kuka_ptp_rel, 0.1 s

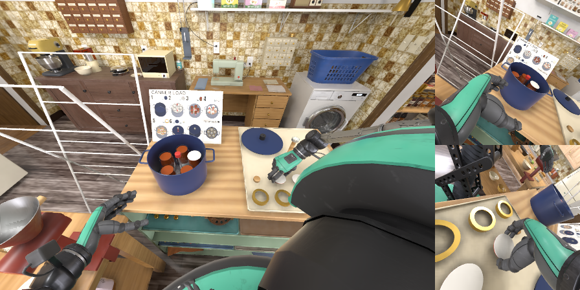R joints 35 97 -81 88 149 -53 -128, 257 -491 38, 9 -2 -100, 17 99 0, 59, tips 15 10 124, 23 84 125, 6 83 125, -10 41 62, -21 39 56. L joints -25 25 -8 134 46 -39 43, 356 57 174, 13 -87 -47, -99 -14 -1, 90, tips 15 6 124, 21 -99 126, 4 -100 125, -12 -100 122, -28 -100 105. Torso joints 393. Base. Head -32 42. Camera 77 -44 598, 62 -39 -68, -52 -85 1

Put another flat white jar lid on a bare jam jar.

R: PTP_REL {A1 0.64, A2 2.61, A3 1.32, A4 2.30, A5 -0.56, A6 -1.27, A7 1.82}
R: GRIP(44.2)
